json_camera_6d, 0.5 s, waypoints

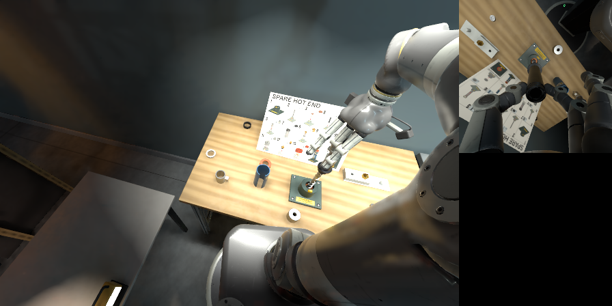R 351 -23 575, -1 60 80, -89 36 -29, 28, tips 0 -27 175, 30 95 176, 0 25 178, -30 99 175. Base. Head 4 55. Camera 1606, 0 -58 -82
{"arm": {"position": [0.351, -0.023, 0.575], "rotation": [0.463, 0.715, -0.523, -0.886, 0.365, -0.286], "gripper": 0.028, "thumb": [0.000, -0.027, 0.175], "index": [0.030, 0.095, 0.176], "middle": [0.000, 0.025, 0.178], "ring": [-0.030, 0.099, 0.175]}, "base": [0.000, 0.000, 0.000], "head": [0.073, 0.955]}

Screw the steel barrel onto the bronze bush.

{"arm": {"position": [0.351, 0.029, 0.648], "rotation": [0.463, 0.716, -0.523, -0.886, 0.366, -0.284], "gripper": 0.014, "thumb": [0.000, -0.005, 0.167], "index": [0.030, 0.095, 0.176], "middle": [0.000, -0.009, 0.163], "ring": [-0.030, 0.099, 0.175]}, "base": [0.000, 0.000, 0.000], "head": [0.073, 0.955]}
